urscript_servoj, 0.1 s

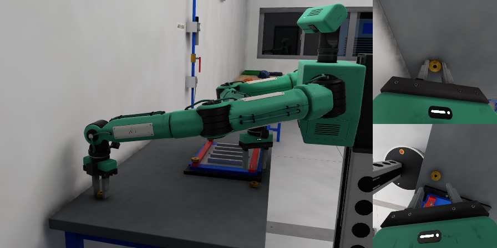R joints 81 -18 -93 98 81 -91 -3, 296 236 925, 0 0 -100, 87 50 0, 60. L joints 82 34 -92 35 92 -80 -109, 779 481 867, 1 -1 -100, -94 33 -1, 30. Torso joints 630. Base. Camera 251 1453 1356, 23 -95 -23, -97 -24 1
servoj([1.4073, -0.3147, -1.6169, 1.7182, 1.4149, -1.5968, -0.0602]) # right
rq_move(117) # right
servoj([1.4240, 0.6019, -1.6018, 0.6047, 1.6002, -1.3924, -1.9070]) # left
rq_move(185) # left
set_torso([0.630])
set_base([0.000, 0.000, 0.0000])

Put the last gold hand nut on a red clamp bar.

servoj([1.4169, -0.3293, -1.6250, 1.7066, 1.4223, -1.5830, -0.0970]) # right
rq_move(119) # right
rq_move(216) # left
